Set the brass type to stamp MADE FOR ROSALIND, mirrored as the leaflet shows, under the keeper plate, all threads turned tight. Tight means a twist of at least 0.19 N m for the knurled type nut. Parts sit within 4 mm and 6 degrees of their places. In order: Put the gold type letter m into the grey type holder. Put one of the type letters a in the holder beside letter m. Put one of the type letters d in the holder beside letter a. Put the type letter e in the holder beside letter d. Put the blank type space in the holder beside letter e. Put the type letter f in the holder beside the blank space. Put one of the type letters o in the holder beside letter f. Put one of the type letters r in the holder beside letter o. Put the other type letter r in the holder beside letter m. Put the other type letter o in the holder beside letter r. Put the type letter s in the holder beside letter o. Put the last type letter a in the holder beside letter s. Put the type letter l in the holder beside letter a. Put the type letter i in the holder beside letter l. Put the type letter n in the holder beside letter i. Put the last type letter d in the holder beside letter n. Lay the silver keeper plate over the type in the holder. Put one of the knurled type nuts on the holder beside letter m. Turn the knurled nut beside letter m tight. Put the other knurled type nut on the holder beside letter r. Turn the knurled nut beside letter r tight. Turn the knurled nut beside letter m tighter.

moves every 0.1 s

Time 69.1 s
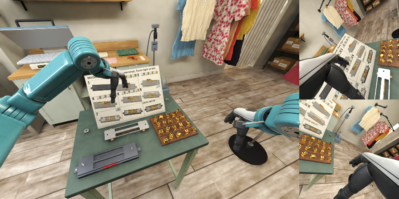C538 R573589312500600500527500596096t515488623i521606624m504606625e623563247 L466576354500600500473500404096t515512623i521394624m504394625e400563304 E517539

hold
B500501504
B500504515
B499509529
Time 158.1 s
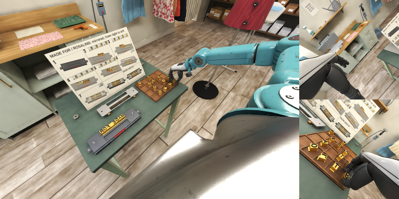C552 R538625385500600500429500571017t515531624i524563625m506563625e600544322 L363528262500600500563500422096t515512623i521394624m504394625e379530191 E462552

Rt500504500i500496500m500495500
Rt500499500i500496500m500499500
Rt500502499i499500500m500498499
Rt501507498i499499499m500497498
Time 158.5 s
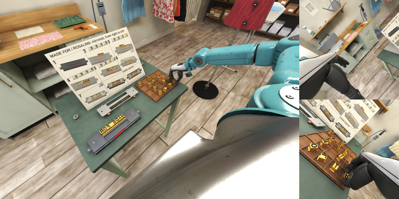C552 R538625385500600500429500571016t515531624i524561625m506561626e600544322 L363528262500600500563500422096t515512623i521394624m504394625e379530190 E462552

R500497500t501512497i499498499m500495498
R500491500i500496499
R499483499500499500500
R498478498500497500500i499495498
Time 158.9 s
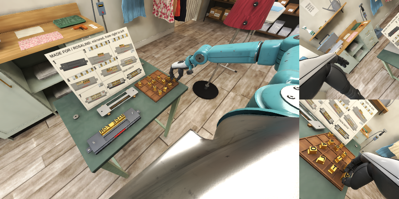C552 R538620384500600500429500570014t515533624i524562625m507561626e601544321 L363528262500600500563500422096t515512623i521394624m504394625e379530190 E462552

R492481492500490500500
R485488484499481500500m499494498
R477495476499470499500
R472499471499463498500
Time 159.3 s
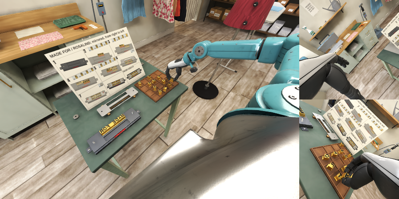C552 R530616376502600500409502542014t515532624i523561625m506560626e601543321 L363528262500600500563500422096t515512623i521394624m504394625e379530191 E462552

R470500468499460498500
R469500467499459498500
R469500467500458498500
R469501467500458498500
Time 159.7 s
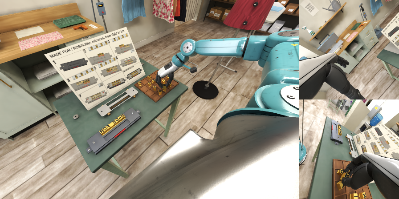C552 R518616362505600502402505482014t515532624i523561625m506560626e594545327 L363528262500600500563500422096t515512623i521394624m504394625e379529191 E462552

R469501467500459499500e470504521
R470500467500459498500e467502521
R470500467500459498500e464502520
R470500467501460498500e460504519
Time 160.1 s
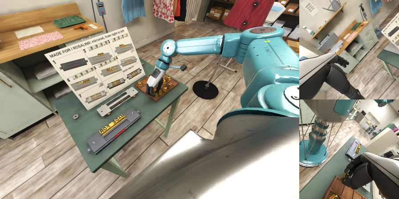C552 R505616347505600505431507428014t515532624i523561625m506560626e580546336 L363528262500600500563500422096t515512623i521394624m504394625e379530191 E462552

R470500468501460499500e457504517
R470500467501459499500e454504515
R470500467501459499500e451503512
R470500467502460500500t499510497i500496499e449502509
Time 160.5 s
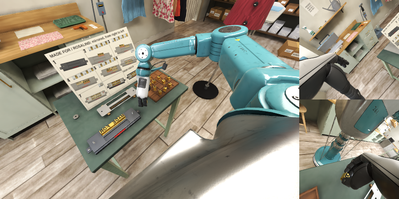C552 R492616333502600510485510402014t515532624i523561625m506560626e561548342 L363528262500600500563500422096t515512623i521394624m504394625e379530190 E462552

R470500467502460500500e447502505
R471500467502460500500e445502501
R470500468501460500500e446500497
R472500469501461500500
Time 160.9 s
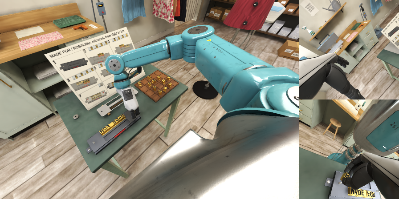C552 R479616319495599511544512411014t515533624i524561625m506561626e537548342 L363528262500600500563500422096t515512623i521394624m504394625e379529191 E462552

R476500473501467501500
R481500479501475501500
R490500488501485501500
R496501496
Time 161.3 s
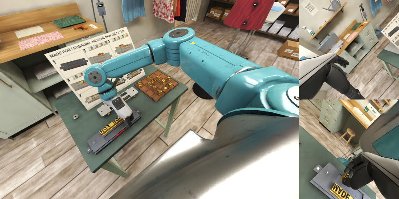C552 R472616311490599510570514430014t515533624i524561625m506561626e523549339 L363528262500600500563500422096t515512623i521394624m504394625e379529191 E462552

R499502499500499500500
R500503500
R500502500
R500501500
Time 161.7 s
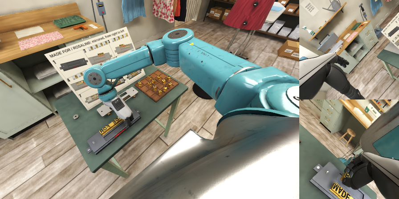C552 R472617311490599510570514430014t515533624i524561625m506561626e522549338 L363528262500600500563500422096t515512623i521394624m504394625e379529191 E462552

hold
hold
R500504501498497500500
R501507502497495499500
R500509501
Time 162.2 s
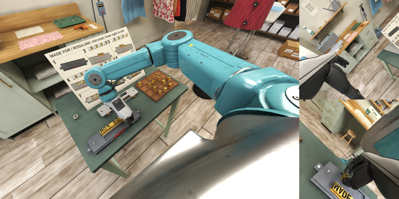C552 R472619311491599507573512432014t515533624i524561625m506561626e521551338 L363528262500600500563500422096t515512623i521394624m504394625e379529191 E462552

R500509500499499500500
R500508500
R501506501
R501503500
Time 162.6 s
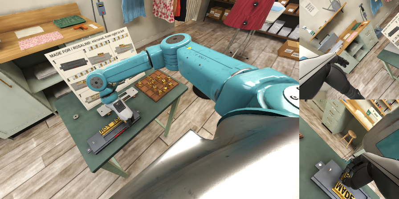C552 R472622311491599506573511433014t515533624i524561625m506561626e521553338 L363528262500600500563500422096t515512623i521394624m504394625e379529191 E462552

R502501499500500499500
R501501500497500497500
R500502502494500494500
R499503504493500493500
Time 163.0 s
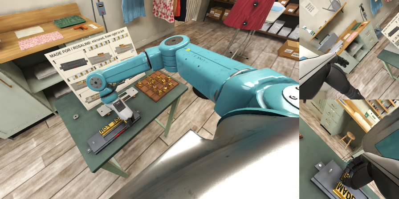C552 R473623312495600502574505433014t514532624i524561625m506560626e520554337 L363528262500600500563500422096t515512623i521394624m504394625e379529191 E462552

R499503504494500494500e490502495
R499501502
hold
hold
hold
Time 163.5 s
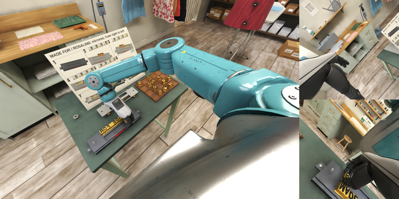C552 R473624312501600497574497433013t514533624i524561625m506561626e517555335 L363528262500600500563500422096t515512623i521394624m504394625e379529191 E462552

hold
R500501500t501505499i500498500m500497499
Rt500499500i500499500m500499500
Ri500501500m500501500
R500500501t500498500i500502500m500502500
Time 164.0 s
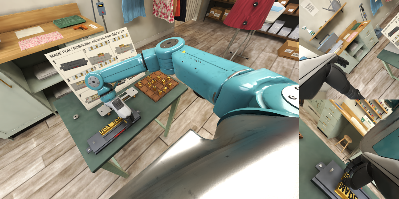C552 R473624312500600497574498433015t514532624i524562625m506562626e517555336 L363528262500600500563500422096t515512623i521394624m504394625e379530191 E462552

R500496501t500497500i500503500m500502500
R500492501t500499500i500499500m500499500
R501485502t500495500i500503500m500503500
R505481505500502500500i500502500
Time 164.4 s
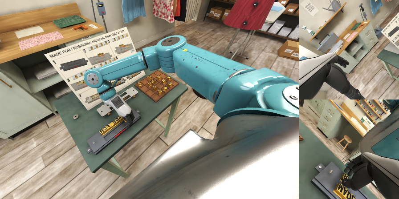C552 R473620313500600497574498433019t514530624i524564625m506563626e518553336 L363528262500600500563500422096t515512623i521394624m504394625e379529190 E462552

R514485515500506500500m500505499
R523493525500510500500t501499500i500501500
R529499533500512500500i500501500e535495511
R533501538500514500500e539494509
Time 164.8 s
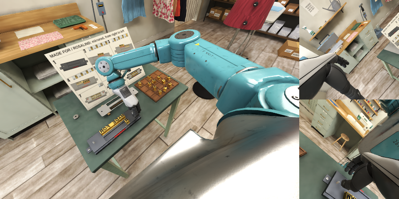C552 R481616323500600497564498424026t515526624i524566625m506568625e529550341 L363528262500600500562500422096t515512623i521394624m504394625e379529190 E462552

R534500539501515499500i500501500e538496507
R534500539501514499500m500499500e536497504
R534501539501514500500e534497502
R534500539501515500500e530497501
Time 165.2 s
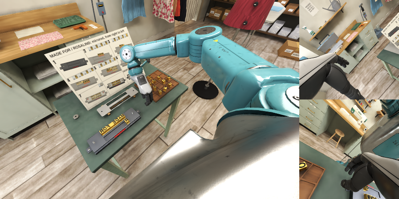C552 R496616340499600498546499411026t515526624i524567625m506567625e545549343 L363528262500600500562500422096t515512623i521394624m504394625e379529190 E462552

R535501539501515499500e527498499
R534501538501514499500e521499499
R529501533501512500500e515499499
R523500526501509500500
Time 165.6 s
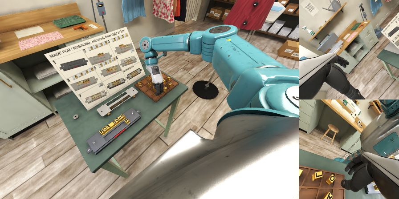C552 R510616356499600499526499404026t515526624i524567625m506567625e555548343 L363528262500600500562500422096t515512623i521394624m504394625e379529190 E462552

R514500516501506499500
R506501507
R501502502
R500503500
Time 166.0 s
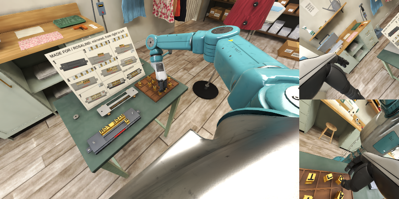C552 R514617361500600500521500402026t515526624i524567625m506567625e556549343 L363528262500600500563500422096t515512623i521394624m504394625e379530190 E462552

R499503500
R499502500
hold
hold
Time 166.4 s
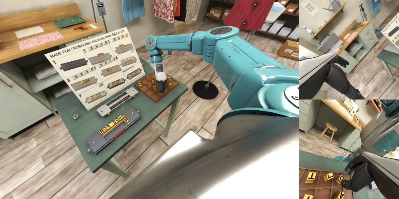C552 R514618361500600500521500402026t515526624i524567625m506567625e556549343 L363528262500600500563500422096t515512623i521394624m504394625e379530190 E462552

R500503500
R500506500
R500510500
R500514500
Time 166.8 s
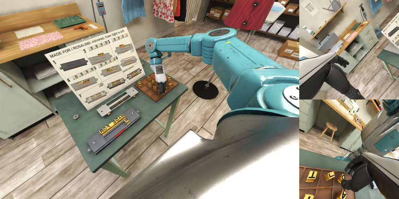C552 R514621361500600500521500402026t515526624i524567625m506567625e555550343 L363528262500600500563500422096t515512623i521394624m504394625e379530190 E462552

R500513500
R500510500t500502500i500497500m500497500
R500506501t500504500i500495500m500495500
R500504501t500504500
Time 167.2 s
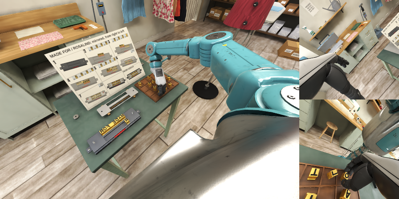C552 R514625361500600500521500402020t515529624i524564625m506563625e554552342 L363528262500600500563500422096t515512623i521394624m504394625e379530191 E462552

Rt500504500i500495500m500495500
Rt500503500i500495500m500495500
Rt500501500i500495500m500495500
Rt500503499i499499499m500499499
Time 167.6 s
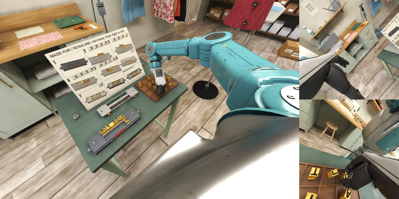C552 R513625361500600500521500402015t515530625i525560626m506560626e553553342 L363528262500600500563500422096t515512623i521394624m504394625e379530191 E462552

R500499500t501508498i499499499m500499498
R500496500t501512497i499497499m500497498
R500491499t501510497
R499484499i499494498m500495498
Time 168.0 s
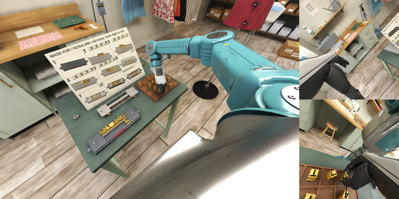C552 R514622361500600500521500402014t515532624i524561626m506561625e554552342 L363528262500600500563500422096t515512623i521394624m504394625e379530190 E462552

R497478497500499500500t501509498m500494498
R491481490501497500500i499494498
R484489481501494500500e499491501
R476496472502491501500e492494502
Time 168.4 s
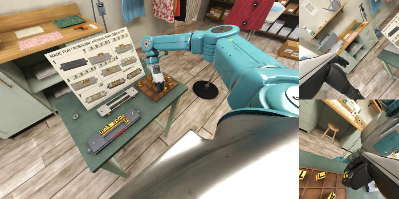C552 R508616355500600502528502404013t515532624i524560625m506560625e555548343 L363528262500600500563500422096t515512623i521394624m504394625e379529190 E462552

R470499465502489501500e488498501
R467500462502488501500e483500501
R467500461502488501500e479501501
R467500461502488502500e476502500
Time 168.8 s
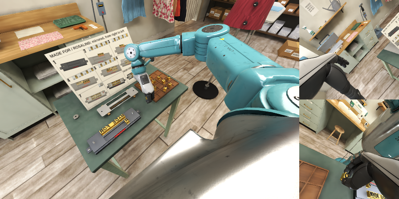C552 R495616339498600505544506411013t515532624i524560625m506560625e548548343 L363528262500600500563500422096t515512623i521394624m504394625e379530190 E462552

R466500461502488502500e471501499
R467500461502488502500e467501498
R467500461502488502500e465501496
R467500462502488502500
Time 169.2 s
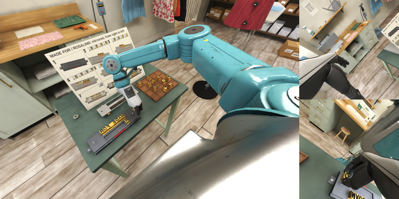C552 R480616321494599508560510421013t515532624i524560625m506560625e534548342 L363528262500600500563500422096t515512623i521394624m504394625e379530190 E462552

R468500463502488502500
R473500468502490502500
R480500476501493502500
R488500486500496501500
